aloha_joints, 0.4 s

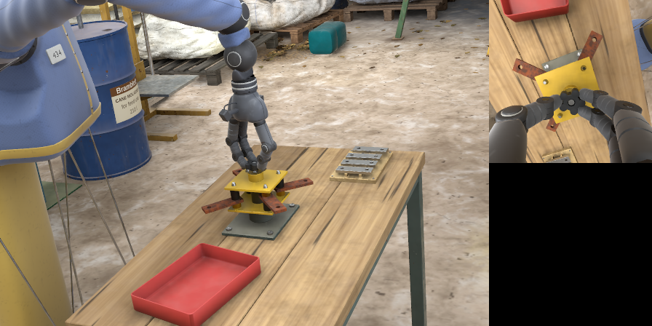R joints 116 39 -125 117 -65 9 24, 679 -221 167, 0 0 -100, -77 63 0, 26, tips 0 -25 176, 15 23 178, -15 23 177. Torso joints 730. Base. Camera 975 -1810 816, -18 91 -37, 98 15 -12
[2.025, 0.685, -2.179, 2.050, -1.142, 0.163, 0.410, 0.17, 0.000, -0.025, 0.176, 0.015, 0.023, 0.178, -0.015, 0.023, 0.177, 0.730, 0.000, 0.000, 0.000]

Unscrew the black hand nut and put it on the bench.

[2.073, 0.675, -2.159, 2.057, -1.166, 0.217, 0.427, 0.07, 0.000, -0.014, 0.173, 0.015, 0.016, 0.176, -0.015, 0.016, 0.175, 0.730, 0.000, 0.000, 0.000]
